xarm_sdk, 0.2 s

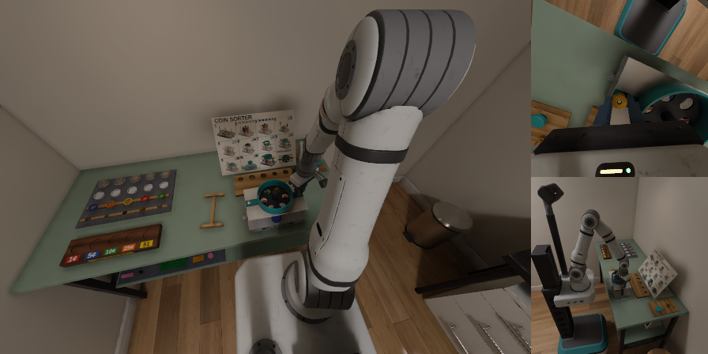R 399 -61 143, 1 0 -100, -54 84 0, 27. Base. Camera -1 139 748, 63 -9 -77, -14 -99 0
arm.set_servo_cartesian([398.7, -61.4, 143.4, -179.9, 0.4, -147.3])
arm.set_gripper_position(207)
base.move(0.0, 0.0, 0.0)

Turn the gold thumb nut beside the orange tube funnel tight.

arm.set_servo_cartesian([397.9, -61.2, 143.2, -180.3, 0.1, -173.9])
arm.set_gripper_position(141)
